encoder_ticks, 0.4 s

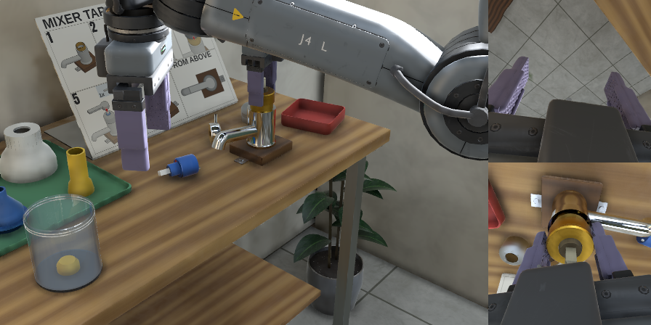R joints -5 29 7 83 -75 -59 -95, 340 -411 978, 0 0 -100, 30 95 0, 52. L joints 4 -2 -18 105 -3 -109 20, 426 115 1134, 0 0 -100, 0 -100 0, 94. Torso joints 745. Base. Camera 238 740 1453, 11 -87 -48, -99 -12 0
1992,2378,2125,2993,1193,1372,971,52,2093,2023,1847,3242,2017,803,2280,94,745,0,0,2048

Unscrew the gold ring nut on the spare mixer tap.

1991,2378,2125,2996,1203,1372,971,63,2093,2023,1847,3242,2017,803,2280,94,745,0,0,2048
